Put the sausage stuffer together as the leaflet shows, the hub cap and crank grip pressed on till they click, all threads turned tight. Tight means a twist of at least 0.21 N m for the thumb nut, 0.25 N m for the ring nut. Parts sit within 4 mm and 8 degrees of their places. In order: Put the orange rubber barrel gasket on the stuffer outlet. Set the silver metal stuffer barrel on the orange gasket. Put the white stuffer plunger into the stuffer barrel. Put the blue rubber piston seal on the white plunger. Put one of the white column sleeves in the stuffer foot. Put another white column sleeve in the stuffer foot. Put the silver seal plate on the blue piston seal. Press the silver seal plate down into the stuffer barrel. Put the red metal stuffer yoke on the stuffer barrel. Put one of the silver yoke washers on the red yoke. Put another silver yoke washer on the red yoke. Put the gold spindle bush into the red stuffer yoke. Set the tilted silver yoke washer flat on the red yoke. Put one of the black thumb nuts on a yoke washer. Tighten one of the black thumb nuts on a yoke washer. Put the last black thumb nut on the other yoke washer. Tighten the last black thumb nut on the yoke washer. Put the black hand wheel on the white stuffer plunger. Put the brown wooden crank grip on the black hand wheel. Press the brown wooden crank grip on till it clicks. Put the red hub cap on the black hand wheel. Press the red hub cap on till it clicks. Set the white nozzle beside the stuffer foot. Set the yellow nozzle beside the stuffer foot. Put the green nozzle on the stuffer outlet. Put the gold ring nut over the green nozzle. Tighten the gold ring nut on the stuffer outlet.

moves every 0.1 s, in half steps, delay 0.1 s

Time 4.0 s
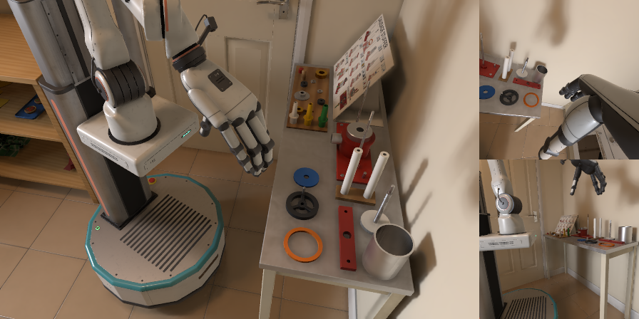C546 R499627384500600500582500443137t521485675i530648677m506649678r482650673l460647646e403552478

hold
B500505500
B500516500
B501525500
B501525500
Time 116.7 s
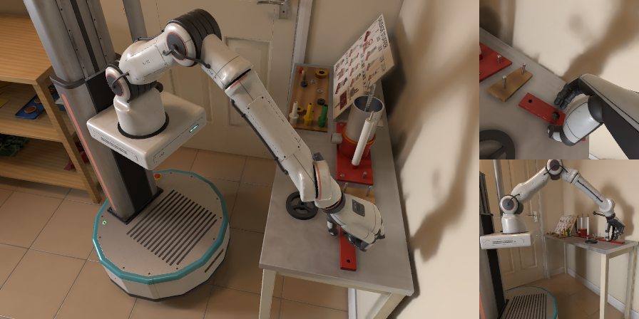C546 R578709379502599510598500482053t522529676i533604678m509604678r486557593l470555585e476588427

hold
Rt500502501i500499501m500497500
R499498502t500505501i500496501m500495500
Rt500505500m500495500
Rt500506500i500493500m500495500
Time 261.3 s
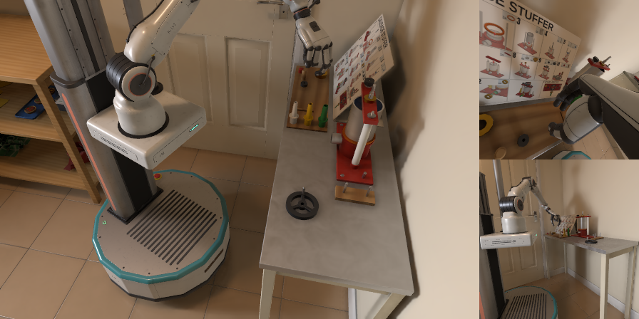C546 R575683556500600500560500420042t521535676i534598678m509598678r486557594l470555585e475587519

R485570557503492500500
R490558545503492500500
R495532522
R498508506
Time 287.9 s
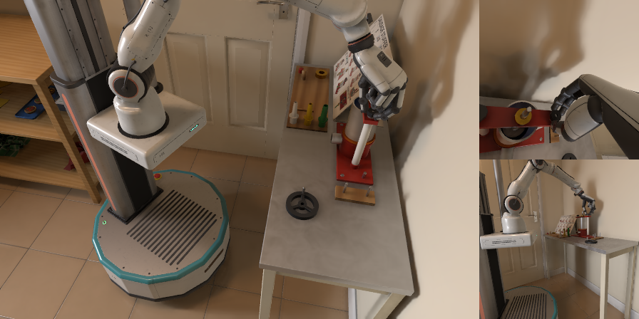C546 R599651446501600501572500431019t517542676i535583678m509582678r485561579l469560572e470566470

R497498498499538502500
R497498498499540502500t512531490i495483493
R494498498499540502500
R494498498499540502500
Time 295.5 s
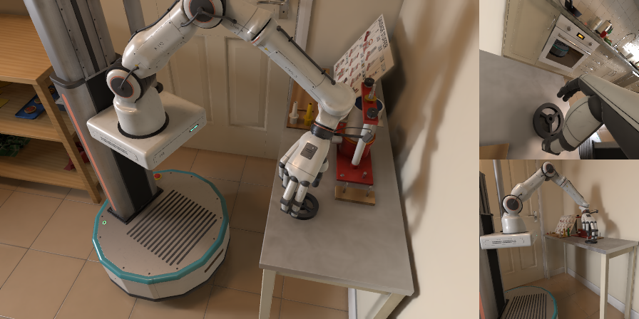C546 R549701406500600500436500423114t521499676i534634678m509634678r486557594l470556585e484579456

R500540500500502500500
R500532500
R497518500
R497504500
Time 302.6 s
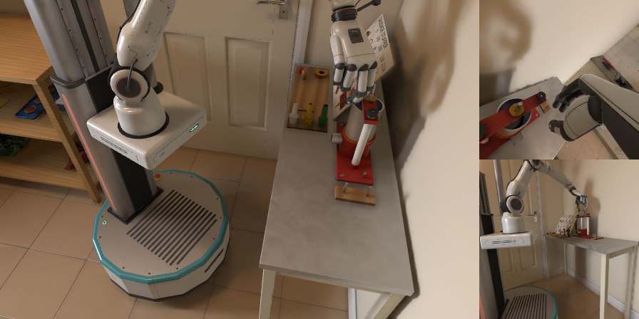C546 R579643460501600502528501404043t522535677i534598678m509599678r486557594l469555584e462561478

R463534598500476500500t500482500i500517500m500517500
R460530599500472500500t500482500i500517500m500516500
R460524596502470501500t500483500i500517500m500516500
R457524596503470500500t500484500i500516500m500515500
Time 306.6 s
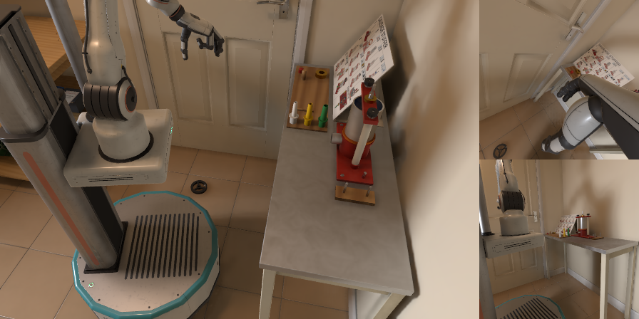C546 R455678581500600500594500533114t521499677i534634678m509634678r486557594l469555584e416558479

B501480549
B501484541
B500488529
B500493519
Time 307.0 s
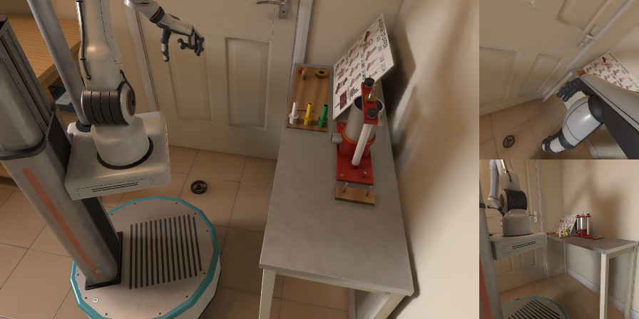C546 R438678580500600501590500544114t521499677i534634678m509634678r486557594l469555584e412558474

hold
hold
hold
hold
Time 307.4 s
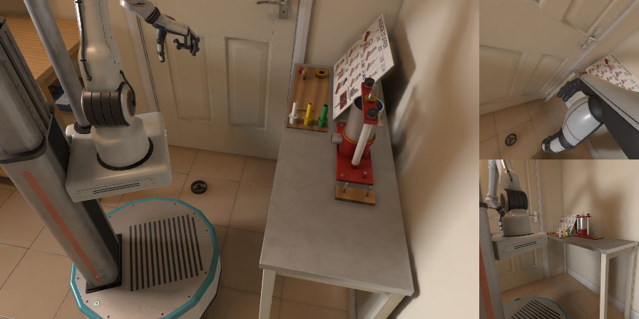C546 R437678580500600500589500546114t521499677i534634678m509634678r486557594l469555584e412558473

hold
R501502498
R501508498e500510503
R500516497e499518502
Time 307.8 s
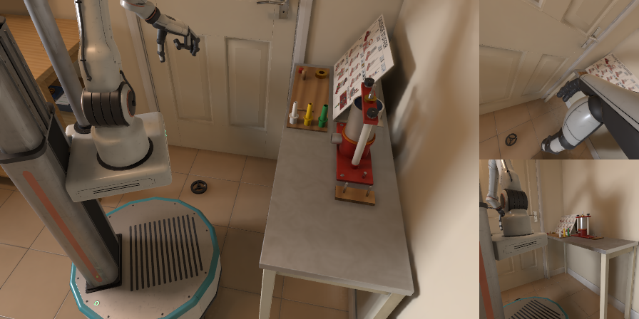C546 R437679580500600501589500546114t521499677i534634678m509634678r486557594l469555584e412558473

R500520497e500526500
R500526500e500530500
R501534498e499538502
R501540498e500542503
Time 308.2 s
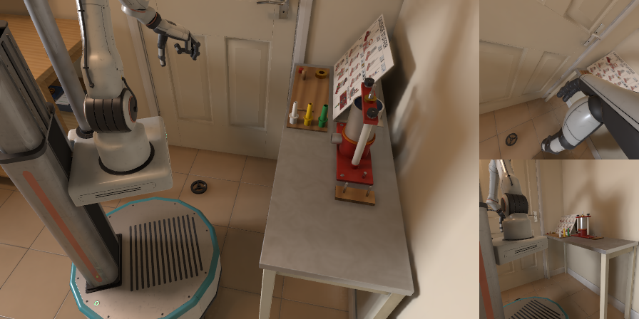C546 R437686580500600501589500546114t521499677i534634678m509634678r486557594l469555584e412565473

R500546497e499544504
R500550497e499544507
R500548497e501544506
R501542498e500542503
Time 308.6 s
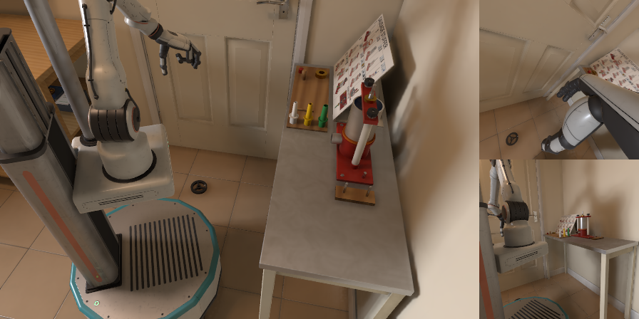C546 R437697580500600500589500546114t521499677i534634678m509634678r486557594l469555584e412574474

R501538498e499542502
R501538498e499542502
R500536500e500542500
R498536499e500542500
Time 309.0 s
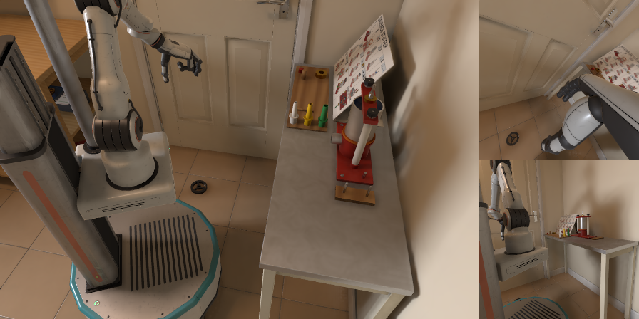C546 R437705580500600501589500546114t521499677i534634678m509634678r486557594l469555584e412583474

R500540497e499542502
R501542498e500542503
R501540498e500542503
R501538498e500542500
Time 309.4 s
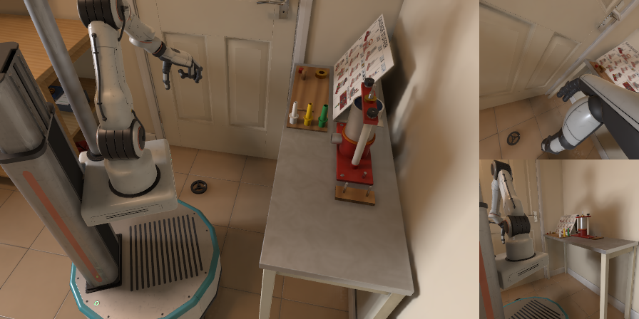C546 R437715580500600500589500546114t521499677i534634678m509634678r486557594l469555584e412592474

R500538497e500542500
R500540497e499542502
R500538500e499540502
R500536500e499540502
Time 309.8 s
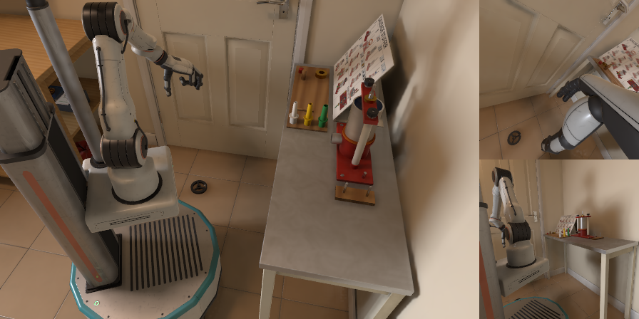C546 R437724580500600501589500546114t521499677i534634678m509634678r486557594l469555584e412601474

R501536498e500540500
R500542497e499542502
R501542498e500544503
R501542498e500542503
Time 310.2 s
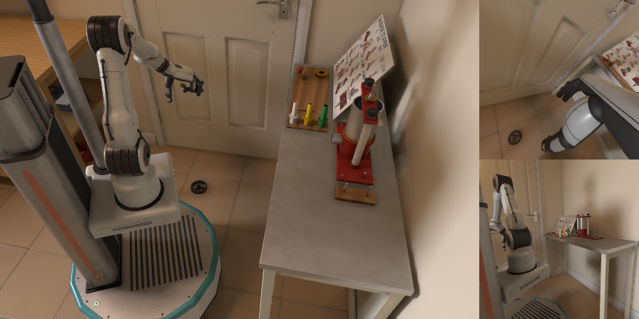C546 R437733580500600500589500546114t521499677i534634678m509634678r486557594l469555584e412610474

R501538498e499540502
R500538497e499540502
R498536499e500540500
R500538500e499540502
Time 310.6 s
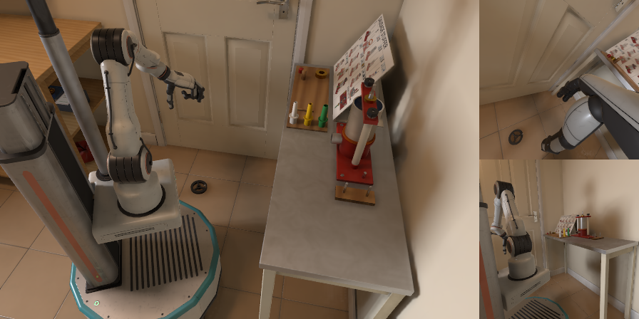C546 R437741580500600501589500546114t521499677i534634678m509634678r486557594l469555584e412619474

R500538500e499542502
R501538498e500542500
R501538498e500542500
R501540498e500542500
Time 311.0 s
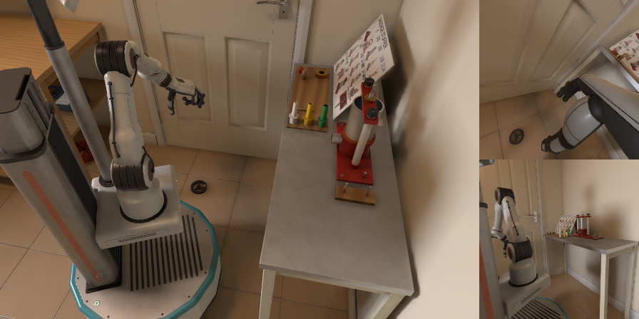C546 R437750580500600501589500546114t521499677i534634678m509634678r486557594l469555584e412628474

R500540497e499542502
R500540497e499542502
R500538500e499542502
R500540500e500542503
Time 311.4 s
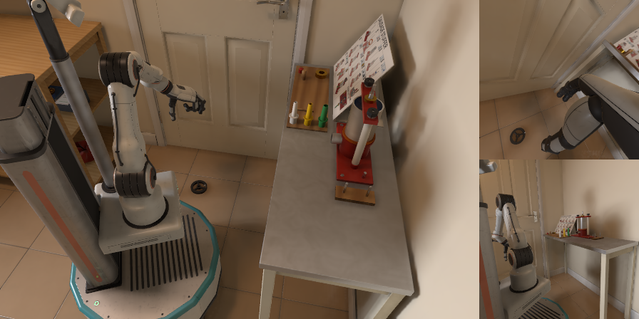C546 R437759580500600501589500546114t521499677i534634678m509634678r486557594l469555584e412637474

R501540498e500542503
R501538498e500540500
R501536498e500540500
R498534499e498540499
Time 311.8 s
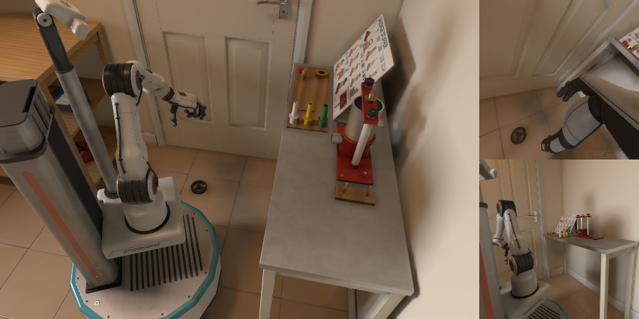C546 R437768580500600501589500546114t521499677i534634678m509634678r486557594l469555584e412646474

R498528499e500538497
R500522500e500532497
R501514498e500520500
R501508498e500510503
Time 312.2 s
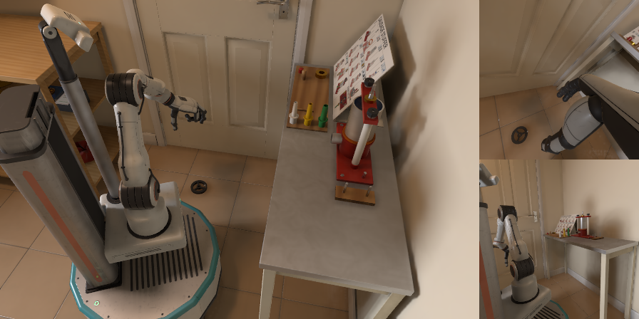C546 R437773580500600501589500546114t521499677i534634678m509634678r486557594l469555584e412652473

hold
R500500500
hold
hold
R501528498
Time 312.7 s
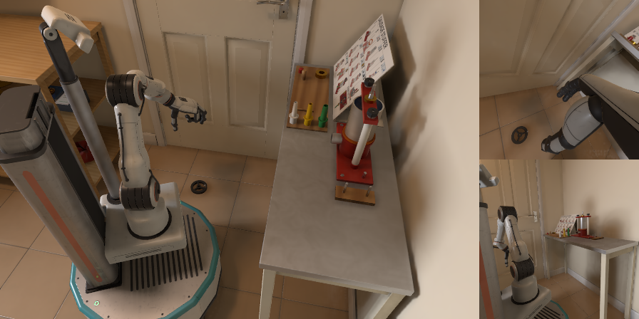C546 R437773580500600501589500546114t521499677i534634678m509634678r486557594l469555584e412653473

R501558498
R501586498
R501600498
R503610500
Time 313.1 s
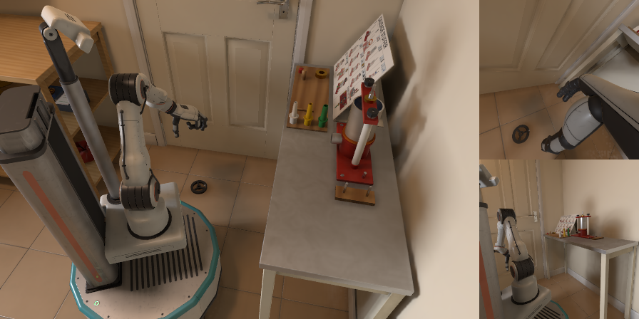C546 R437790580500600500589500546114t521499677i534634678m509634678r486557594l469555584e412657483

R503612500
R501608498
R501608498503502500500
R503612500
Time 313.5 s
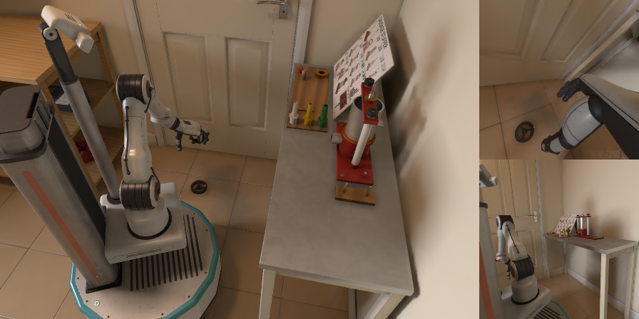C546 R437815580500600500589500545114t521499677i534634678m509634678r486557594l469555584e412668497

R502608501
R500610500
R502608501
R503610500
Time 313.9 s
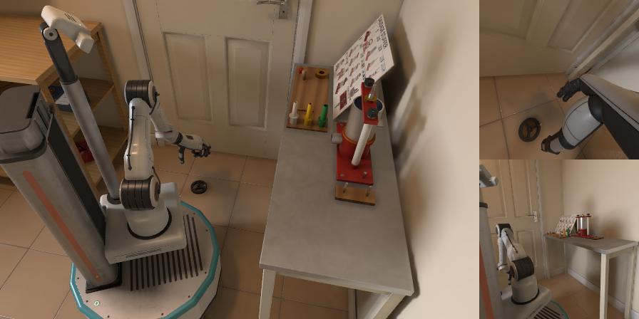C546 R438839580500600500589500545114t521499677i534634678m509634678r486557594l469555584e411684511

R503608500
R500610500
R502608501
R502610501501502498500
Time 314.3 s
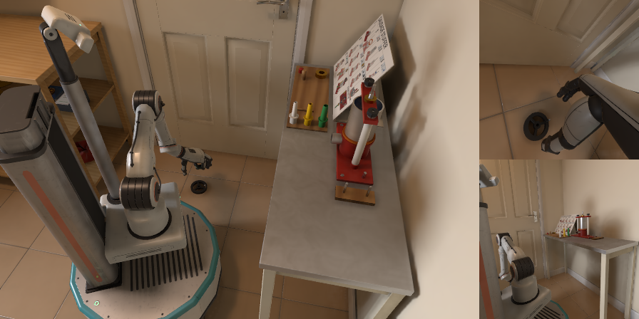C546 R438863580500600500589500545114t522499677i534634678m509634678r486557594l469555584e412704521

R502602501
R500584500
R500560500
R500530503
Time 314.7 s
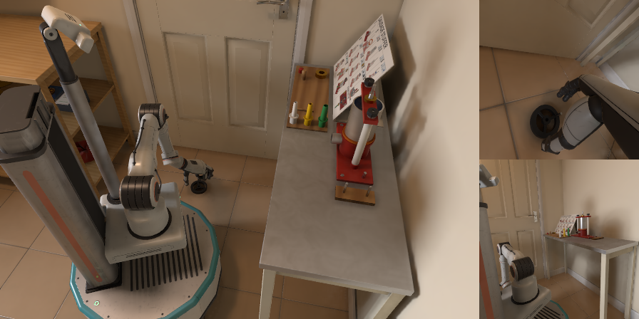C546 R439882580500600500590500544114t521499677i534634678m509634678r486557594l469555584e411721525

R500510503
hold
hold
hold
hold
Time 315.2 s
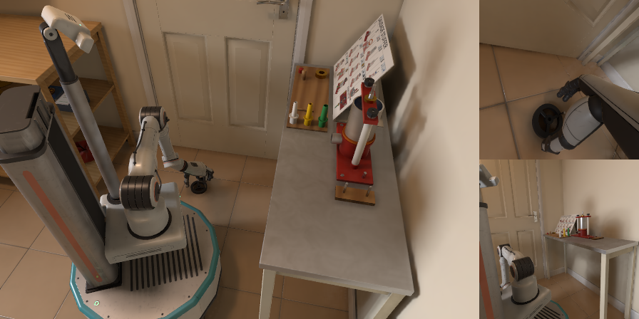C546 R439884580500600500590500544114t521499677i534634678m509634678r486557594l469555584e411722526

R499498502
hold
R499498502
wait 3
R501516498
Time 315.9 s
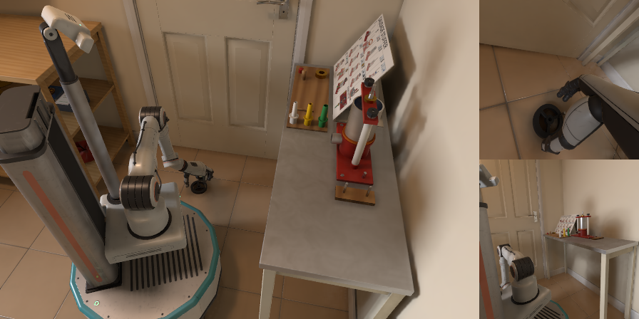C546 R438884581500600500590500544114t521499677i534634678m509634678r486557594l469555584e411723526

R501532496
R501538496
R500532500
R501528498
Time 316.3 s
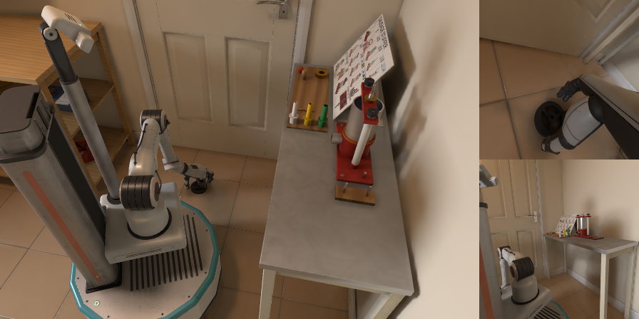C546 R439890580500600500590500544114t521499677i534634678m509634678r486557594l469555584e411730526

R501522498
R500516500
R500512500
R498506499m500501500
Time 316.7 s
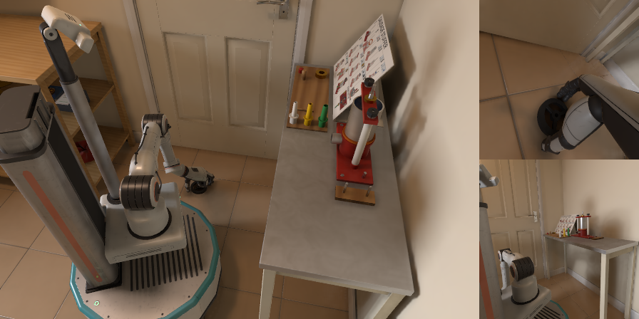C546 R439895580500600500590499544114t521499677i534634678m509633678r486557594l469555584e411733526

hold
Rm501502500
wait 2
R500502497m501502501
R500498497t500501500i500498500m500497501
Rt500503500i500496500m500495501
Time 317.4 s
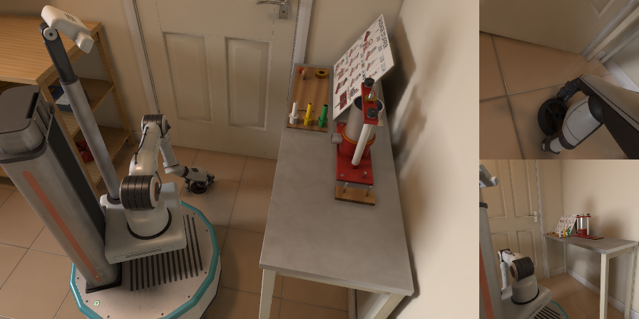C546 R439895580501600500590499544114t522499677i534634678m509634678r486557594l469555584e411733526

Ri500496500m500495500
Rt500503500i500496500m500495500
Rt500503500i500496500m500495500
Ri500496500m500495500
Rt500503500i500496500m500495500
Rt500503500i500496500m500495500
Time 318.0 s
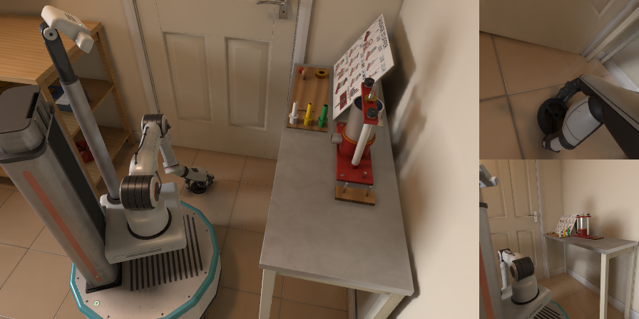C546 R439895580501600500590499544100t522505677i534625678m509627678r486557594l469555584e411733526

Ri500496500m500495500
Rt500503500i500495500m500495500
Rt500503500i500495500m500495500
Rt500498500i500501500m500495500
Rm500495500
Rt500499500i499500500m499500500
Rt500512500i499494500m500495499r500500498l501500499
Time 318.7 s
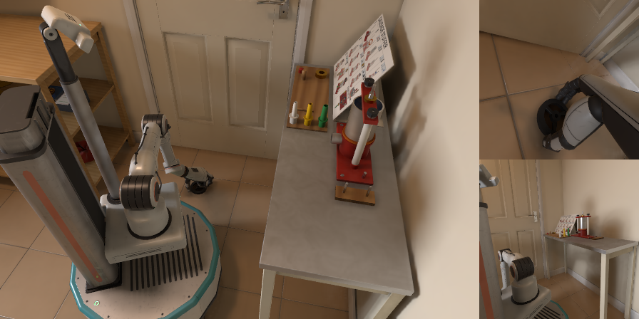C546 R439895580501600500590499544097t522504677i534623678m509622678r486557594l469555584e411733526

Rt501524499i499488499m500490498r500500496l501501496
Rt501532498i499485499m500485498r500500496
Rr500500496l501501496
Rt501532497i499483499m500484498r500500496l501501497
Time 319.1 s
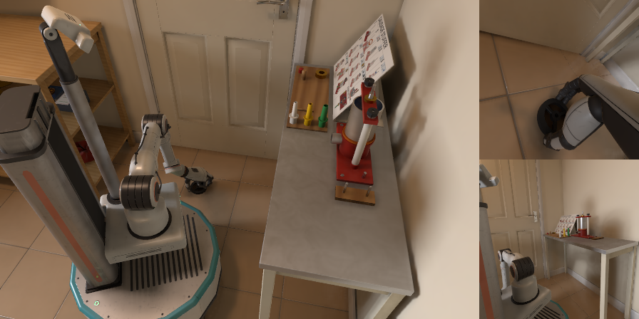C546 R439895580500600500590500544091t522508677i533620678m509620677r486557589l470556580e411733526

Rr500501496l501501497
Rr500501496l500501497
hold
Rr500501496l500501497
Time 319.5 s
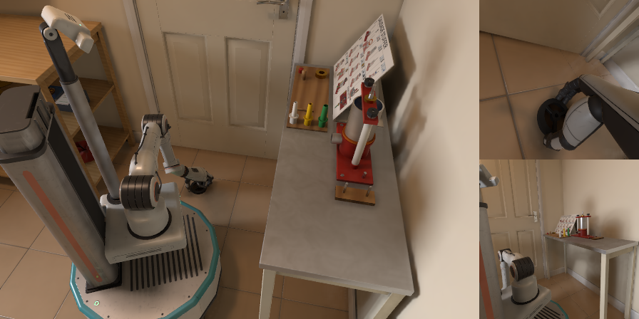C546 R439895580500600500590499544091t521508677i534620678m509620678r486558584l470558576e411733526

R500496500
R500486500r499501497l500501497
R500474500
R502466501t502532498r499502498
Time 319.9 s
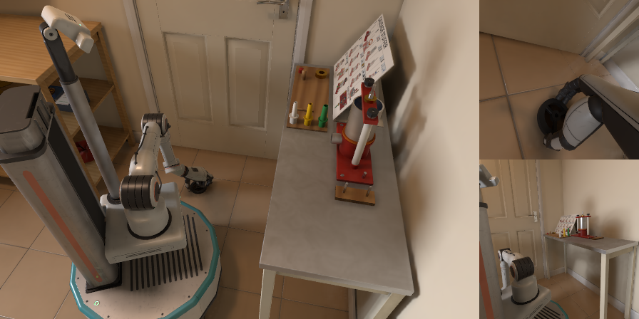C546 R439892580500600501590499544091t521508677i534620678m509620678r486559581l469559573e411730526

R501466498
R500466500
R500470500
R500482500
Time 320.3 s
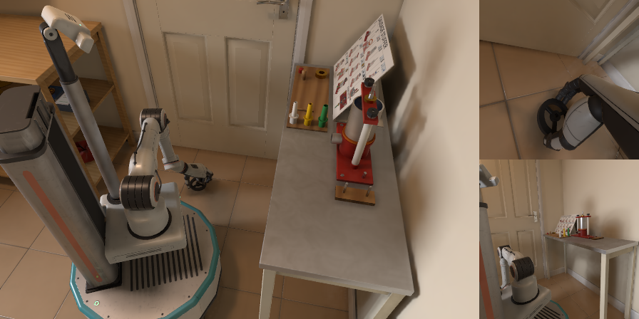C546 R439885580500600501590499544091t521508677i534619678m509620678r485560580l469559572e411724526

hold
hold
hold
R500470500
R500440500
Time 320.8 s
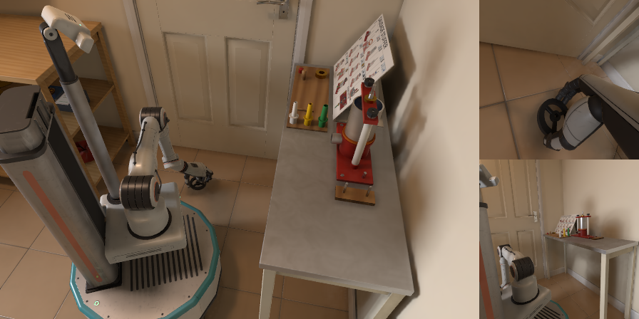C546 R439884580500600500590500544091t521508677i534619678m509620678r485560580l469559572e411721526

R499416502
R500410500
R500406500
R501404498499500502500
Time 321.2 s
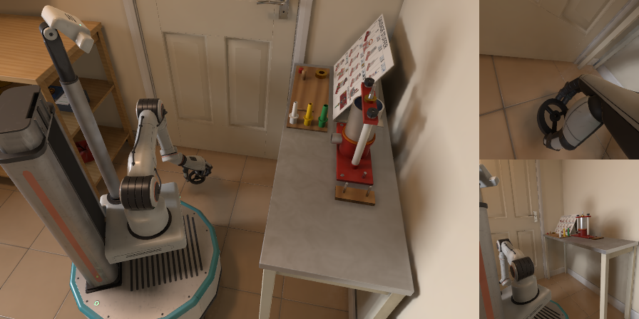C546 R439867580500600501590499544091t521508677i534619678m509620678r485560580l469559572e411704521

R501404498
R501406498
R500406500
R500406500
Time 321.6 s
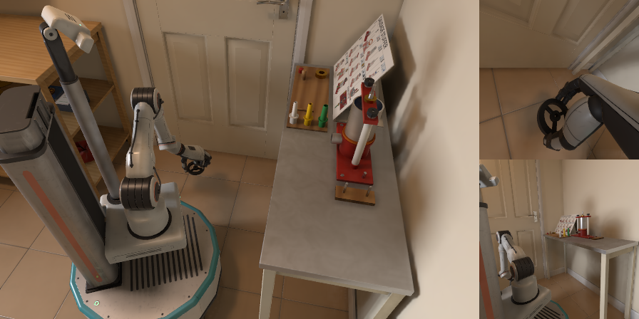C546 R439846580500600501590500544091t521508677i534619678m509620678r485560580l469559572e412687513

R500408500
R500408500t503532498r500501499
R500406500
R500404500
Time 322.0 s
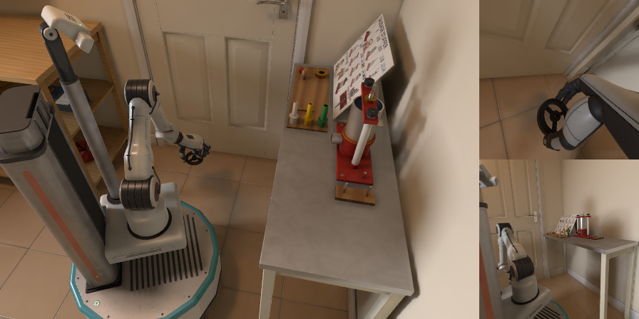C546 R439826580500600501590500544091t522508677i534619678m509620678r486561580l469559572e412673503

R500406500
R500408500
R500404500
R500406500
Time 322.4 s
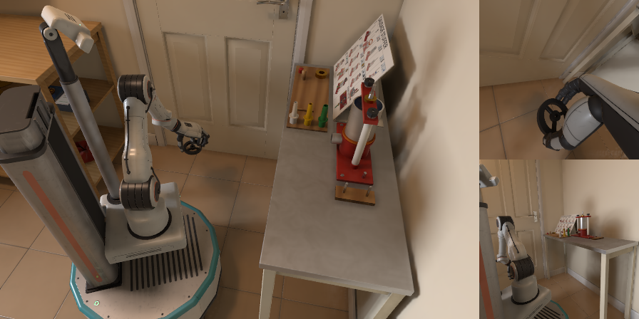C546 R439806580500600501590500544091t522508677i534619678m509620678r486561579l469559572e412663490

R500406500
R500404500
R500406500
R502406501
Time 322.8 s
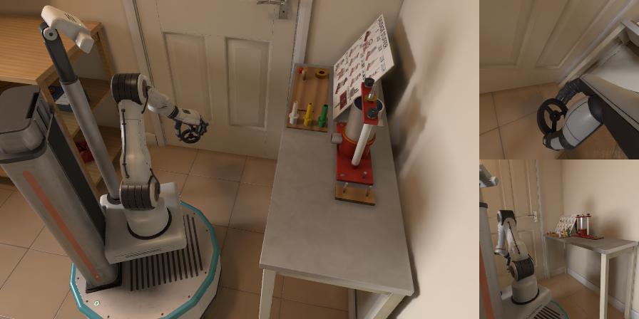C546 R439786580500600501590500544091t522508677i534619678m509620678r486561579l469559572e412655478

R502406501
R500406500
R500418500
R500436500
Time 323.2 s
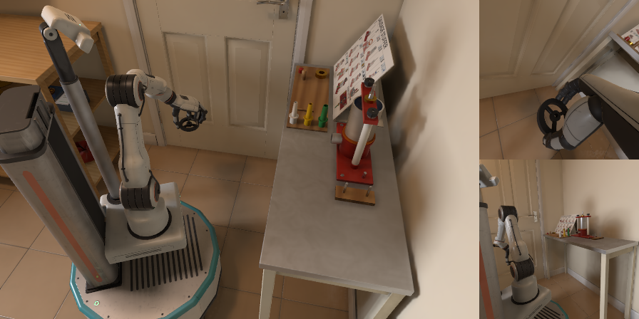C546 R439766580500600501590500544091t523508677i534619678m509620678r486561579l469559572e413651469

R501464498
hold
R500498500
hold
